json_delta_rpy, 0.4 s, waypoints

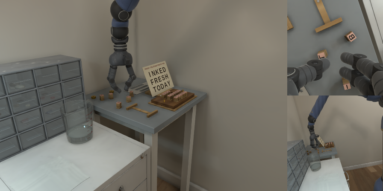R 193 -1018 81, 1 2 -100, 100 4 1, 17, tips 0 -21 177, 15 19 178, -15 19 178. Base. Camera 445 -89 409, -34 -87 -36, -93 37 -1

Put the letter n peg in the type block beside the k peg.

{"arm": {"position": {"x": 55.9, "y": -41.4, "z": -6.2}, "rotation": {"roll": 4.3, "pitch": -3.7, "yaw": -37.7}, "index": {"index_x": 0.0, "index_y": 0.3, "index_z": 0.7}, "middle": {"middle_x": 0.0, "middle_y": 0.1, "middle_z": -0.1}}}
